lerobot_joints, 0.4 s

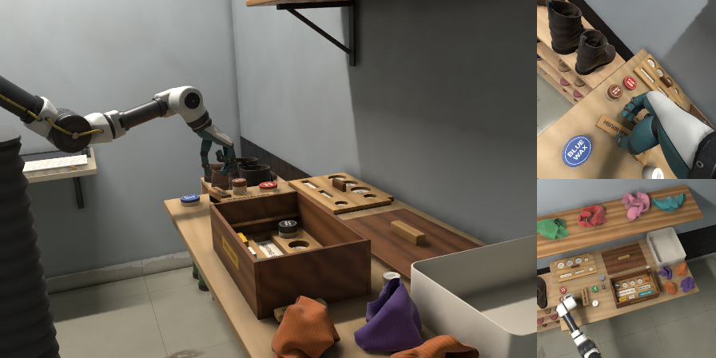R joints 43 -10 60 -11 -74 8, 639 -145 98, -15 1 -99, 99 -4 -15, 32, tips 15 23 124, 24 71 125, 6 70 126, -10 40 66, -21 39 60. Torso joints 378. Base. Camera 14 -1470 476, 50 82 -27, 85 -53 -6
{"j1.pos": 43.4, "j2.pos": -9.9, "j3.pos": 59.7, "j4.pos": -11.4, "j5.pos": -74.0, "j6.pos": 7.8, "grip.pos": 34, "thumb_x.pos": 15.1, "thumb_y.pos": 23.3, "thumb_z.pos": 124.2, "index_x.pos": 23.7, "index_y.pos": 70.9, "index_z.pos": 125.3, "middle_x.pos": 6.0, "middle_y.pos": 70.5, "middle_z.pos": 125.5, "ring_x.pos": -9.7, "ring_y.pos": 39.8, "ring_z.pos": 66.0, "little_x.pos": -21.0, "little_y.pos": 38.8, "little_z.pos": 59.5, "t1.pos": 378.3, "forward.pos": 0.0, "left.pos": 0.0, "turn_left.pos": 0.0}

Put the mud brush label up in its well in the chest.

{"j1.pos": 43.0, "j2.pos": -10.0, "j3.pos": 58.4, "j4.pos": -11.6, "j5.pos": -72.1, "j6.pos": 8.2, "grip.pos": 34, "thumb_x.pos": 15.2, "thumb_y.pos": 23.1, "thumb_z.pos": 124.3, "index_x.pos": 23.6, "index_y.pos": 70.9, "index_z.pos": 125.3, "middle_x.pos": 6.0, "middle_y.pos": 70.2, "middle_z.pos": 125.6, "ring_x.pos": -9.8, "ring_y.pos": 39.8, "ring_z.pos": 65.8, "little_x.pos": -20.7, "little_y.pos": 38.7, "little_z.pos": 59.6, "t1.pos": 378.3, "forward.pos": -0.1, "left.pos": 0.1, "turn_left.pos": 0.0}
